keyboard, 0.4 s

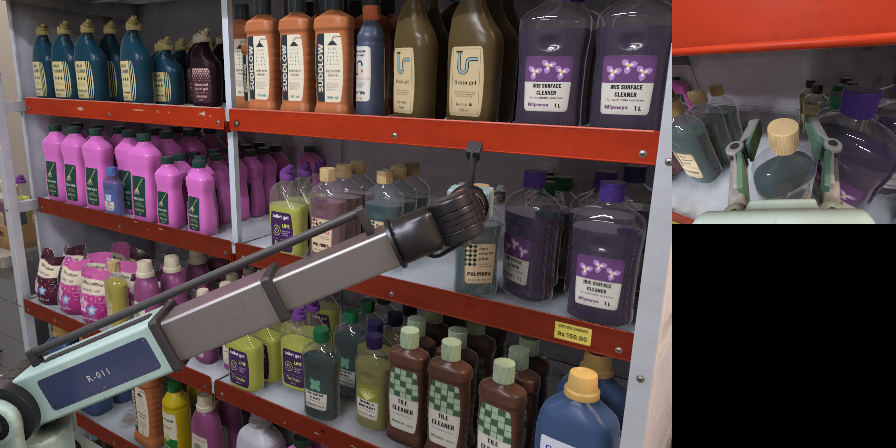R 270 231 1129, 38 0 93, 93 0 -38, 57. Base. Camera 1530, 0 25 97, 100 0 0

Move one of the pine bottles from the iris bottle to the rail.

> i1 x40
